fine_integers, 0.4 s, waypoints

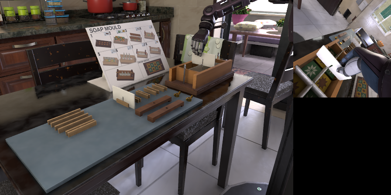R 153 -493 895, 5 -1 -100, 79 62 3, 0, tips 12 32 104, 17 46 106, 3 44 105, -10 42 102, -23 41 92. Base. Camera 719 471 1166, -27 -87 -42, -96 30 -1
15254,-49278,89477,13532,27807,146,27,1223,3170,10433,1715,4550,10560,325,4363,10513,-1026,4209,10193,-2324,4076,9215,0,0,0

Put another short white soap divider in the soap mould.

15197,-49259,86873,13534,27815,160,4,1645,6308,8835,1629,2747,9659,446,3352,10014,-1026,3959,10043,-2327,4071,9215,-26,-42,4
